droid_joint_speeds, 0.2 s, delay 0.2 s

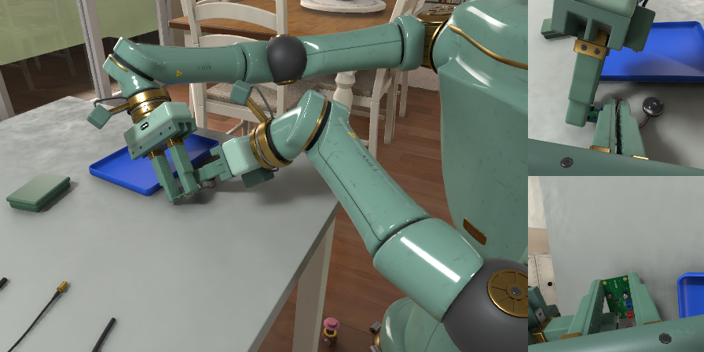R joints 102 13 -62 40 145 -115 20, 684 -66 29, -22 64 -73, 64 -47 -61, 29. L joints 92 14 -74 101 53 -76 53, 646 -87 37, 66 -50 -56, -71 -65 -27, 4. Torso joints 116. Camera 702 463 371, -23 -82 -52, -97 26 2

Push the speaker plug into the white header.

[0.00, 0.00, 0.00, 0.00, 0.00, 0.00, 0.00, 1.00, -0.02, 0.05, -0.02, 0.03, -0.01, 0.08, -0.10, 0.94, 0.000]
